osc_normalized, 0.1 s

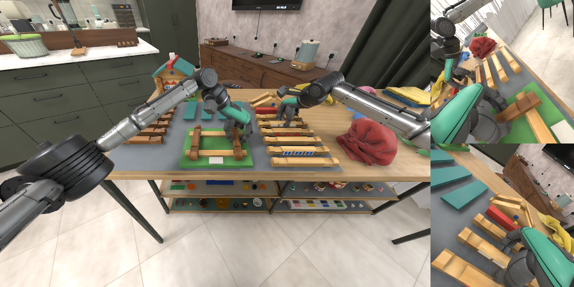R 691 -279 36, 0 1 -100, 100 0 0, 32, tips 15 23 124, 24 70 125, 6 71 125, -10 40 66, -22 39 60. L 572 -74 51, -1 0 -100, -2 100 0, 19, tips 15 -29 124, 24 -63 126, 6 -64 125, -10 -43 56, -22 -42 51. Base. Head 0 29. Camera 198 0 377, 73 0 -68, 0 -100 0

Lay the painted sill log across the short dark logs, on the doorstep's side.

[0.001, 0.000, -0.003, 0.000, 0.000, 0.000, 0.44, 0.000, 0.013, 0.000, 0.000, -0.016, 0.000, 0.000, -0.016, 0.000, 0.000, 0.000, 0.000, 0.000, 0.000, 0.000, 0.002, 0.000, -0.003, 0.000, 0.000, 0.000, 0.91, -0.003, 0.035, 0.012, 0.004, -0.018, 0.004, 0.002, -0.017, 0.005, 0.000, 0.000, 0.000, 0.000, 0.000, 0.000, 0.000, 0.000, 0.000, 0.000, 0.000]
